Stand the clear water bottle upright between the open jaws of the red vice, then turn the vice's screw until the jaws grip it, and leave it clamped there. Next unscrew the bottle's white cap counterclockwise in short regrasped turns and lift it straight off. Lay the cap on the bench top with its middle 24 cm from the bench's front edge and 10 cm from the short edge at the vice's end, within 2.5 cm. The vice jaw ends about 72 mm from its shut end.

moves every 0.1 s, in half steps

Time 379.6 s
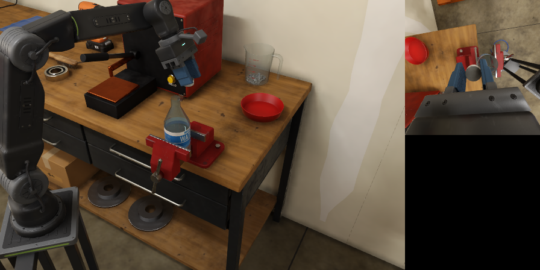C538 R495620460541589478453500411031

R574542563500476500500
R569556560499476498500
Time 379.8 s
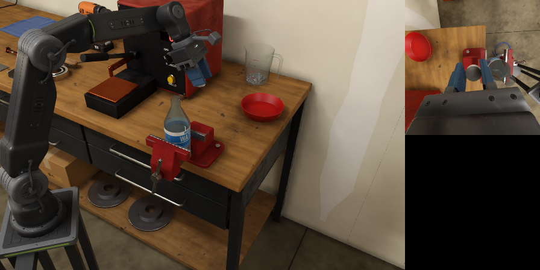C538 R502625467542589482461499408031

R563568555501478498500
R558576550502480499500
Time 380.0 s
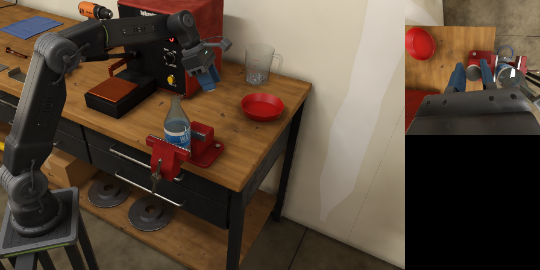C538 R509632472544589485469500405031

R553580548502480499500
R553582548500482500500
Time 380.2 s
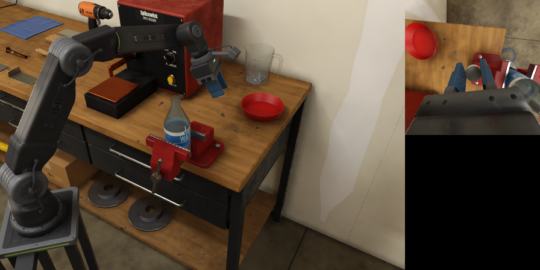C538 R515641477545589488476500403031

R553582548500482500500
R553582548501480498500
